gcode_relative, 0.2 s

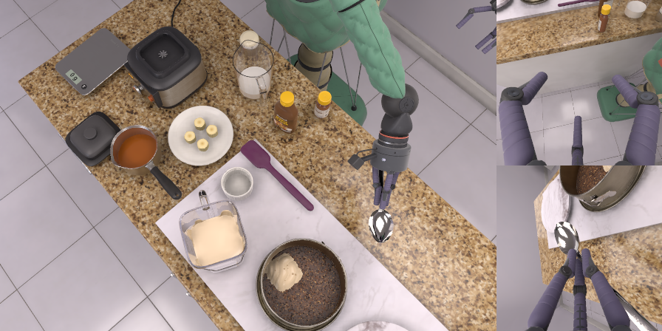R 645 -495 204, 50 -55 -67, -87 -33 -37, 11. L 507 19 199, -13 -77 -62, -94 -10 32, 102. Camera 685 -893 1223, -30 21 -93, 67 74 -5

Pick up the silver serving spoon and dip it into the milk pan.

T1 G91 G1 X-41.4 Y-17.3 Z12.9 A0.3 B0.8 C2.0 S6.9
